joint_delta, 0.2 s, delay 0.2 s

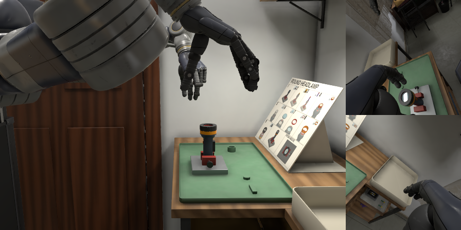R joints 41 102 -55 112 79 -106 67, 432 -129 316, 0 0 -100, 100 0 0, 96, tips 15 -12 123, 21 106 124, 4 106 125, -13 107 122, -28 104 102. L joints 82 92 -70 95 125 -88 -53, 396 308 242, 1 0 -100, -30 95 0, 62, tips 15 -8 125, 24 -85 126, 6 -86 125, -10 -40 66, -22 -39 60. Torso joints 546. Base. Camera 357 -712 372, -1 98 -19, 100 1 -2

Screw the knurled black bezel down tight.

L509506507504504494511501t500500500i500500500m500500500r500500500l500500500 B500500500
